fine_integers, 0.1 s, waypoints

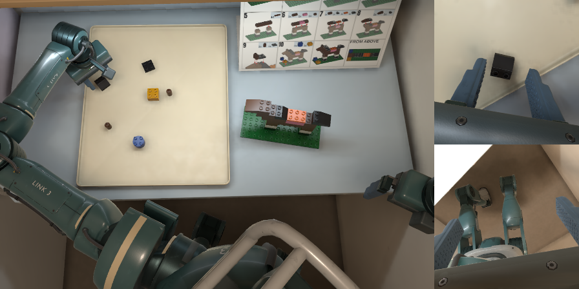R 316 -169 376, 0 0 -100, 0 -100 0, 110. L 373 580 77, 1 -1 -100, -93 37 -1, 48. Base. Camera 112 84 1028, 24 12 -96, 45 -89 0
31597,-16920,37593,-31416,1,-8,11000,37289,57986,7665,-17547,26014,-179,4752,0,0,0

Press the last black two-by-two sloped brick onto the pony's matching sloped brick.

31583,-16939,37628,-31418,2,0,11000,37660,58859,6817,-17382,26025,-72,4752,1,-28,9
